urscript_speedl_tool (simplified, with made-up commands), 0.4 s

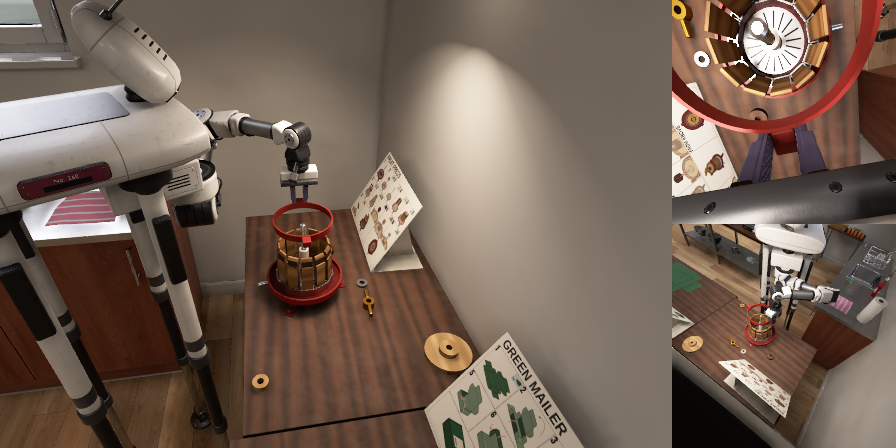R -103 671 1092, 0 100 1, -99 0 -17, 24. Base. Camera 1730, 1 57 82, 100 -2 0

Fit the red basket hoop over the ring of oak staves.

speedl(in_tool([-0.004, 0.001, 0.118, 0.00, 0.00, 0.00]), a=5)
rq_move(255)
set_base([0.000, 0.000, 0.000])
